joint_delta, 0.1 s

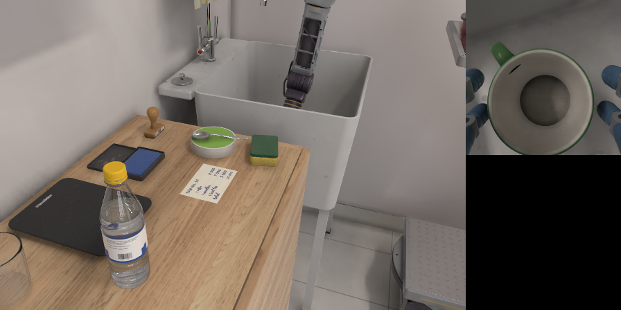R joints 7 93 81 -96 -33 107, 690 70 621, 11 53 -84, 96 -27 -4, 105, tips 19 -61 147, 18 60 147, -18 60 147, -18 -61 147. Torso joints 581. Base. Camera 440 1254 1359, 28 -80 -53, -94 -34 2

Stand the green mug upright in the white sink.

R513458548498499488501t500500500i500500500m500500500r500500500 B500500500
